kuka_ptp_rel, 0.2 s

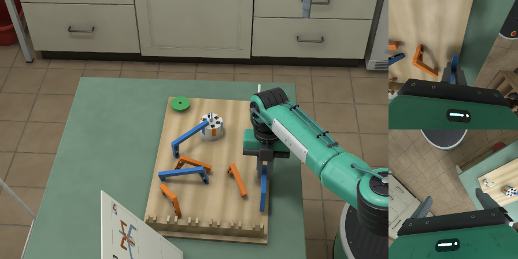R joints 106 17 -85 101 -74 96 -95, 498 20 1118, 0 0 -100, 0 100 0, 110. L joints 80 78 -91 117 78 -88 147, 462 455 893, -4 14 -99, -95 -30 0, 11. Torso joints 618. Camera 193 1358 2032, 31 -62 -72, -90 -42 -3

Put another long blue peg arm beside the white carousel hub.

R: PTP_REL {A1 -0.08, A2 0.01, A3 -0.05, A4 -0.08, A5 -0.06, A6 -0.03, A7 -0.11}
L: PTP_REL {A1 5.49, A2 -1.17, A3 0.05, A4 -0.59, A5 3.71, A6 -4.51, A7 -6.31}
L: GRIP(0.0)
